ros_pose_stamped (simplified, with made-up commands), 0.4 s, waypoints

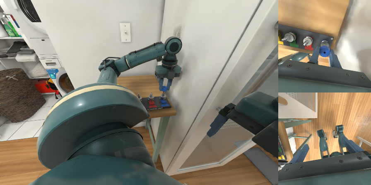R 283 56 167, 0 0 -100, 0 -100 0, 110. L 370 401 101, 0 0 -100, 96 -30 0, 32. Base. Head 65 36. Camera 67 79 377, 34 73 -59, 90 -43 0
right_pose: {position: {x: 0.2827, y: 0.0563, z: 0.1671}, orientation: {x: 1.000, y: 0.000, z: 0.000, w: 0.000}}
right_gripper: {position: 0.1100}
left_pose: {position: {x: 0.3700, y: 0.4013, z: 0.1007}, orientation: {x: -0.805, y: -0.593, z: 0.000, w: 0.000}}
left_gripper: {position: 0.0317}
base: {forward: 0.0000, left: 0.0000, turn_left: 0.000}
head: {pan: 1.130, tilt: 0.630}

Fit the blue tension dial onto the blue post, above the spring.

right_pose: {position: {x: 0.2827, y: 0.0563, z: 0.1668}, orientation: {x: 1.000, y: 0.000, z: 0.000, w: 0.000}}
left_pose: {position: {x: 0.3705, y: 0.4010, z: 0.0932}, orientation: {x: -0.805, y: -0.594, z: 0.000, w: 0.001}}
left_gripper: {position: 0.0238}
base: {forward: 0.0003, left: -0.0002, turn_left: 0.000}
head: {pan: 1.129, tilt: 0.630}
